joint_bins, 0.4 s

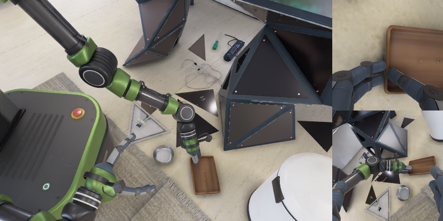R joints 11 -20 118 92 -89 53, 431 -66 345, 60 67 -43, 40 -72 -57, 126, tips 0 -75 146, 12 74 147, -12 74 147. L joints -3 21 40 57 -52 62, 609 117 21, 28 -6 -96, 14 -98 10, 2, tips 0 8 141, 12 -11 144, -12 -11 144. Torso joints 11. Camera 542 -290 906, -9 59 -81, 99 11 -2

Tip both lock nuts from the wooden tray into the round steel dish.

128 128 128 128 128 128 255 128 128 128 128 128 128 128 128 128 128 128 129 128 128 129 0 128 140 135 128 119 132 128 119 132 128
